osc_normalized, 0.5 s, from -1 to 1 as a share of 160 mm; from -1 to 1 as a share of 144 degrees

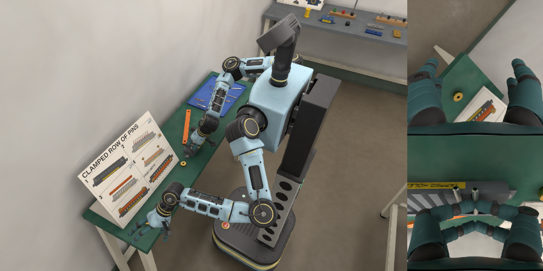R 390 89 31, 45 3 -89, -8 100 0, 0, tips 19 -7 109, 19 8 109, -19 5 108, -19 -5 109. L 240 601 83, 23 50 -84, 50 68 54, 112, tips 19 66 131, 19 -66 131, -19 -66 131, -19 66 131. Base. Camera -191 911 1134, 37 -59 -72, -85 -53 1

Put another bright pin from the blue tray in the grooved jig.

[0.000, 0.000, 0.000, 0.000, 0.000, 0.000, 0.85, 0.000, -0.054, 0.012, 0.000, 0.057, 0.019, 0.000, 0.068, 0.019, 0.000, -0.068, 0.019, 0.000, 0.000, 0.000, 0.000, 0.000, 0.000, -1.00, 0.000, 0.000, 0.000, 0.000, 0.000, 0.000, 0.000, 0.000, 0.000, 0.000, 0.000, 0.000, 0.000, 0.000, 0.000]
